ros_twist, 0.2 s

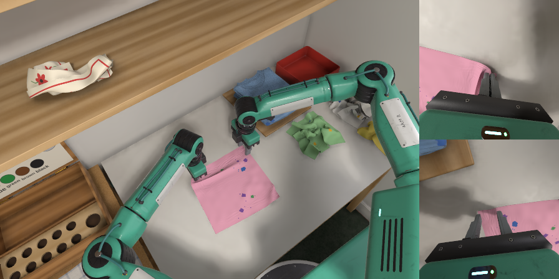R 609 -102 27, 0 1 -100, -100 3 0, 37. L 608 112 25, 0 0 -100, 100 -1 0, 2. Base. Camera 134 279 938, 52 -26 -81, -53 -84 -7

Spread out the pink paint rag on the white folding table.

right_twist: {linear: {x: 0.002, y: 0.010, z: -0.005}, angular: {x: 0.00, y: 0.00, z: -0.03}}
right_gripper: {position: 0.042}
left_twist: {linear: {x: 0.000, y: 0.000, z: 0.000}, angular: {x: 0.00, y: 0.00, z: 0.00}}
left_gripper: {position: 0.001}
cmd_vel: {linear: {x: 0.000, y: 0.000}, angular: {z: 0.00}}
